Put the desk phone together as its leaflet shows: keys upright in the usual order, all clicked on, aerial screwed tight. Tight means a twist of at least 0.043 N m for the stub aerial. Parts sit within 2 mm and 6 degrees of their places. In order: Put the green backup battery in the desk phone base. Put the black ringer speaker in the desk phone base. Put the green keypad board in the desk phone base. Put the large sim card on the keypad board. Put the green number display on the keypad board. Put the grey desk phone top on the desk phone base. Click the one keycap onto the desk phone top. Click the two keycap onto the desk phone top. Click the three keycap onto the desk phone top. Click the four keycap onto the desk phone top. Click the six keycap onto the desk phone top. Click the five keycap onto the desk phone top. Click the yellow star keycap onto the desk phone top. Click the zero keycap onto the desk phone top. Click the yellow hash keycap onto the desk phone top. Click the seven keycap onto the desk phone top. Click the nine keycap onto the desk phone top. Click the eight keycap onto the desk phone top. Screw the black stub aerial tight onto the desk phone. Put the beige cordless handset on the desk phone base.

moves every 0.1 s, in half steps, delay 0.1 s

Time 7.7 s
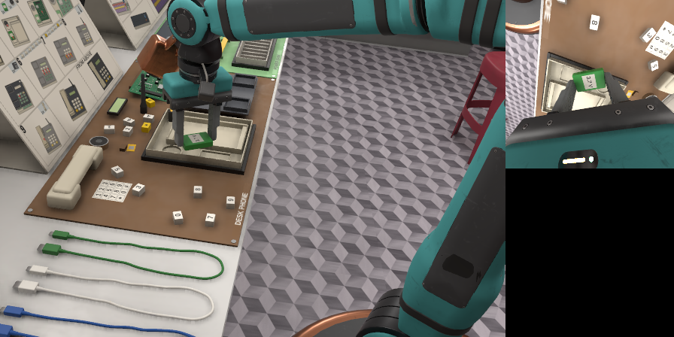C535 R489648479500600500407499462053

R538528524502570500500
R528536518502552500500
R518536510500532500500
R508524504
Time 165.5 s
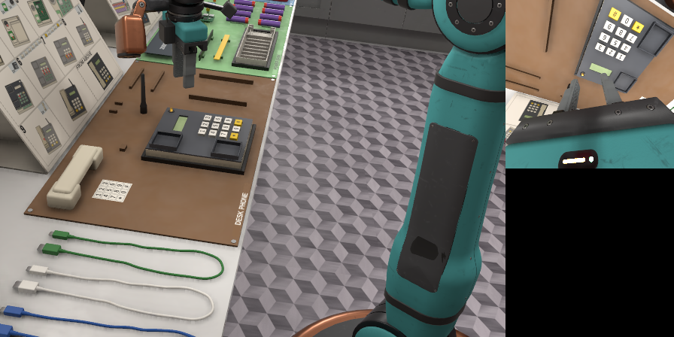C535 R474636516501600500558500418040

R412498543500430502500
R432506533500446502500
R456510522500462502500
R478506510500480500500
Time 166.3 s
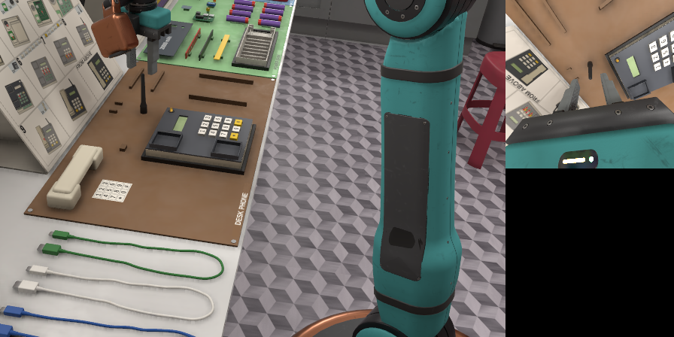C535 R457637524500600500589500454040

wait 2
R502514498
R502532496
R500552496
R500564496
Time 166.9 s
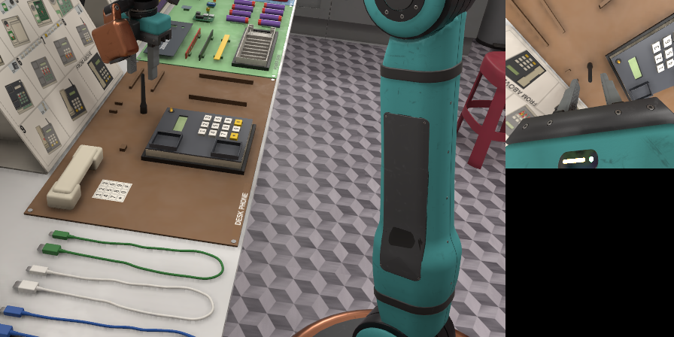C535 R457641524500600500589500454040

R502572496
R502570496
R502560498
R500546498
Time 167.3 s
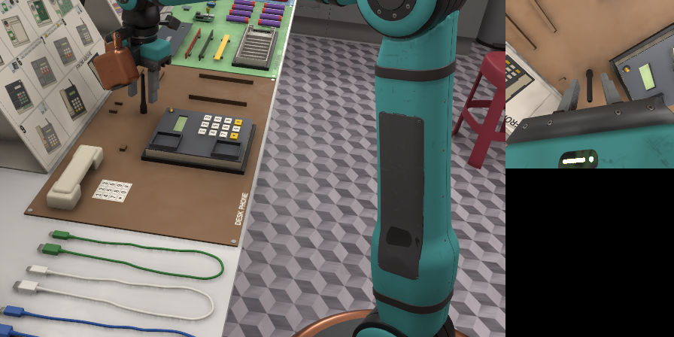C535 R457656524500600500589499454040

R502524498
hold
R502498498
hold
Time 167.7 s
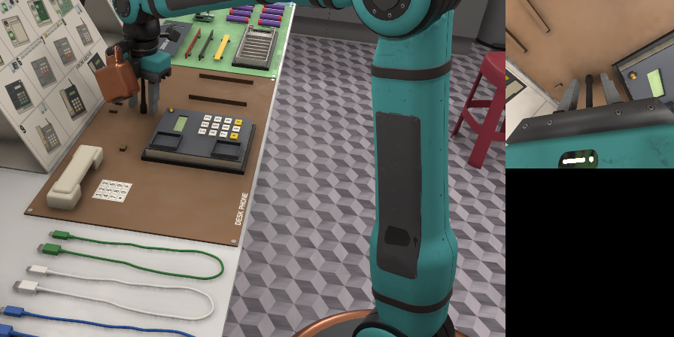C535 R457660524500600500589500454040

R500498498502500500496
hold
R500496498500500500496
hold
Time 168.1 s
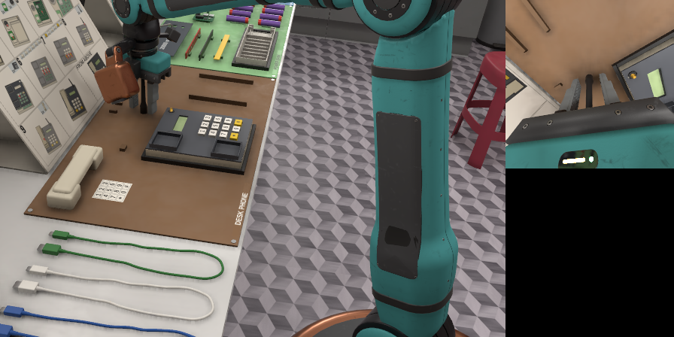C535 R457660524500600500589500454032

R500498500500500500496
hold
R502498498500500502496
R502496498
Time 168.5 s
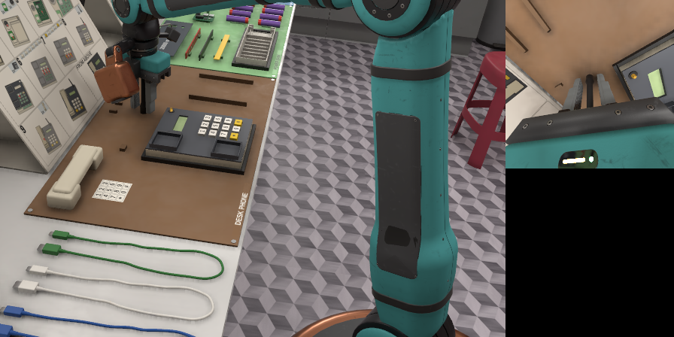C535 R457660524500600500589500454024

R502496498500500500496
hold
R500498498500500500496
hold
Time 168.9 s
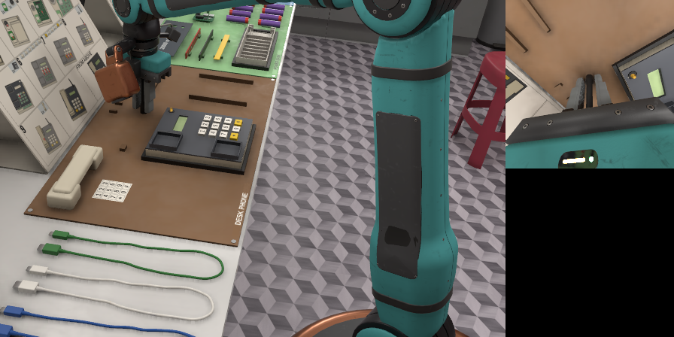C535 R457660524500600500589500454016

R502498498500500500496
hold
R500498498500500500496
hold
R500498500500500500496
hold
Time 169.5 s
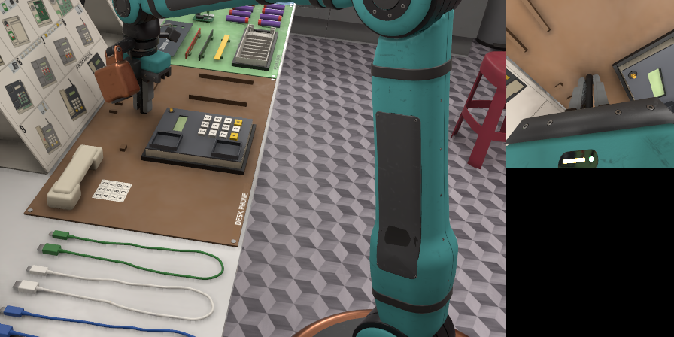C535 R457660524500600500589500454014

hold
R502498498
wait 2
R502478498
R504458496502494500500
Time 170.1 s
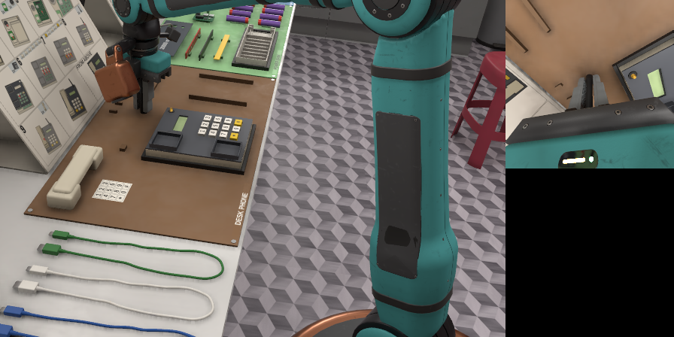C535 R457659524500600500589500454014

R516444490502476500500
R530446484500454500500
R544456480500434500500
R552470475500422500500
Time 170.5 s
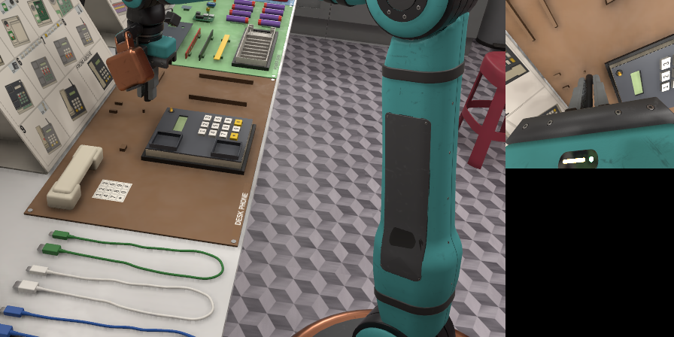C535 R460650522500600500596500473014

R554486473500418500500
R550496475500422498500
R538506480500438498500
R526510486500456498500
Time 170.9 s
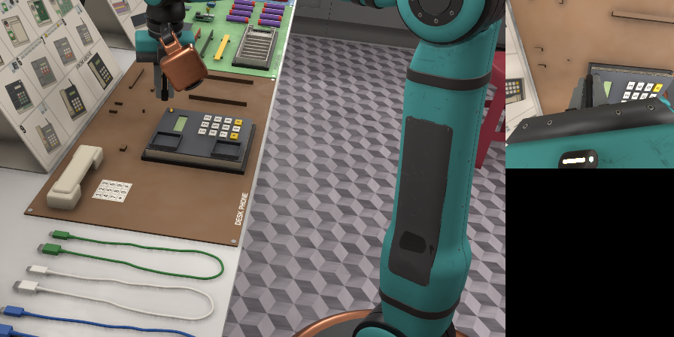C535 R470648518500600500597500524014

R514510492
R506502496500492500500
hold
hold
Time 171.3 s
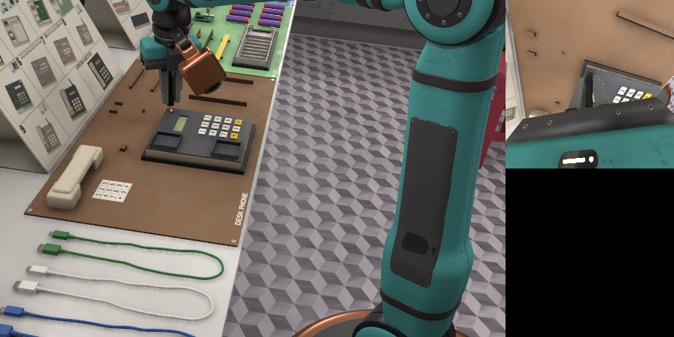C535 R472650517500600500593500538014

R502498498
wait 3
R502504498
R502510498
R502516498
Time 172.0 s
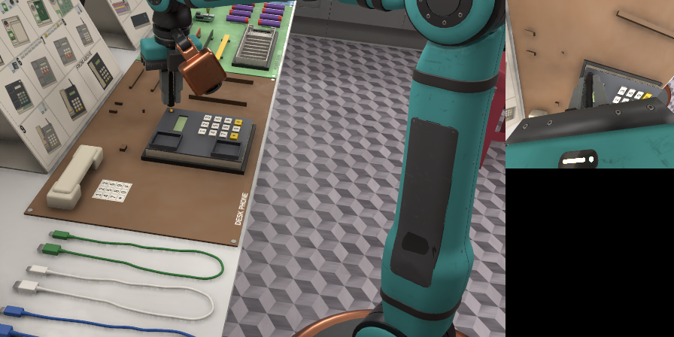C535 R472651517500600500593500537014

R502514498
R502510498
hold
hold
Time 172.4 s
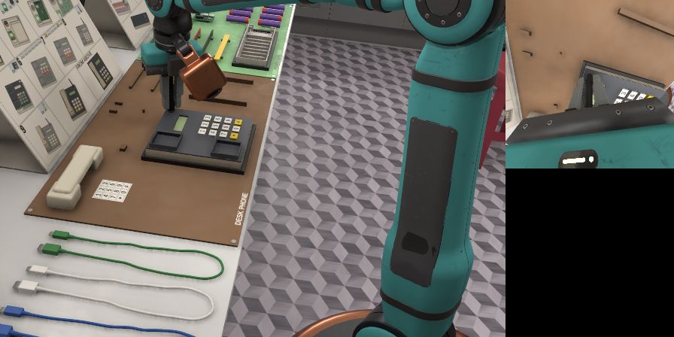C535 R473653517500600500593500537014

R500502500500544500500
R500502500500590500500
R500502500500620500500
R500502500500626500500
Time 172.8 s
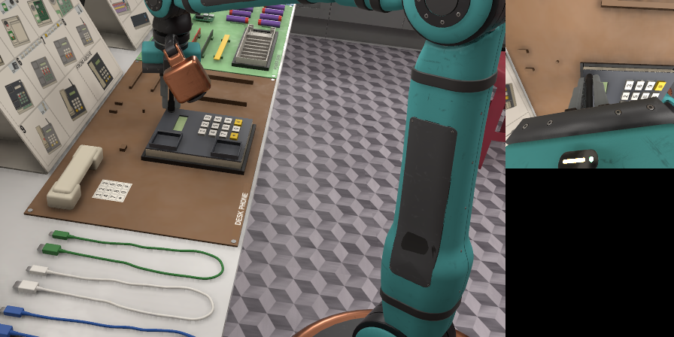C535 R472653517500600500600500503014

R502502500500626500500
R502502500500626500500
R502502498502626500500
R502502498502626500500
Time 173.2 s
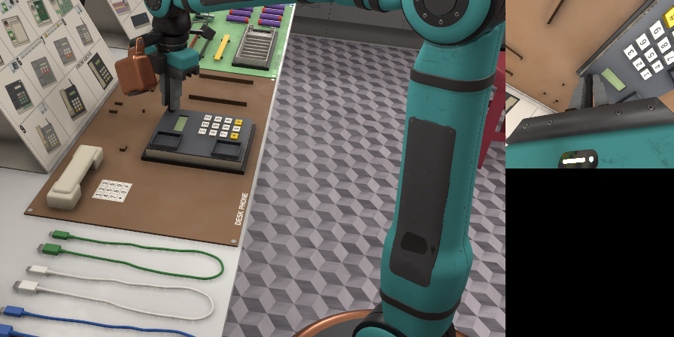C535 R472653517500600500570499429014

R502502498502626500500
R504502498500624502500
R504502498500624502500
R504502496500626500500
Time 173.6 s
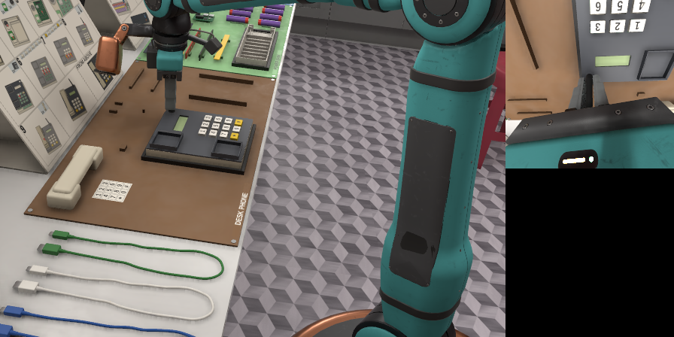C535 R472653517500600500496500400014

R504502496500626498500
R504502496500626498500
R504502496500626500500
R504502494500626500500
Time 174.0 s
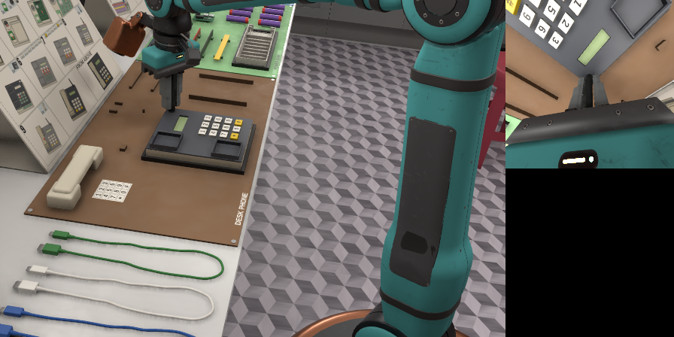C535 R472653517499600500418500443014

R502502494500626498500
R502502494498626498500
R502502494498626498500
R500502494500626500500
